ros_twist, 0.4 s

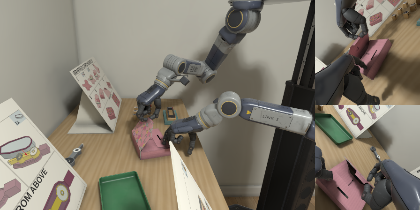R 474 -184 93, 4 1 -100, 98 21 4, 0, tips 18 38 105, 18 61 107, 6 45 63, -10 43 56, -22 42 51. L 405 -70 37, 15 -12 -98, -77 62 -19, 53, tips 15 0 125, 15 -93 125, 6 -44 74, -10 -40 66, -21 -39 59. Base. Camera 702 507 430, -33 -88 -35, -94 35 2

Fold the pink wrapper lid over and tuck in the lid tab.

right_twist: {linear: {x: -0.058, y: 0.007, z: -0.039}, angular: {x: -0.04, y: 0.08, z: 0.65}}
right_gripper: {position: 0.018}
right_thumb: {thumb_x: -0.003, thumb_y: -0.018, thumb_z: 0.002}
right_index: {index_x: -0.004, index_y: 0.020, index_z: 0.000}
right_middle: {middle_x: 0.000, middle_y: -0.003, middle_z: 0.020}
right_ring: {ring_x: 0.000, ring_y: -0.005, ring_z: 0.016}
right_little: {little_x: -0.001, little_y: -0.002, little_z: 0.015}
left_twist: {linear: {x: 0.000, y: 0.000, z: 0.000}, angular: {x: 0.00, y: 0.00, z: 0.00}}
left_gripper: {position: 0.052}
left_thumb: {thumb_x: 0.000, thumb_y: 0.000, thumb_z: 0.000}
left_index: {index_x: 0.000, index_y: 0.000, index_z: 0.000}
left_middle: {middle_x: 0.000, middle_y: 0.000, middle_z: 0.000}
left_ring: {ring_x: 0.000, ring_y: 0.000, ring_z: 0.000}
left_little: {little_x: 0.000, little_y: 0.000, little_z: 0.000}
cmd_vel: {linear: {x: 0.000, y: 0.000}, angular: {z: 0.000}}
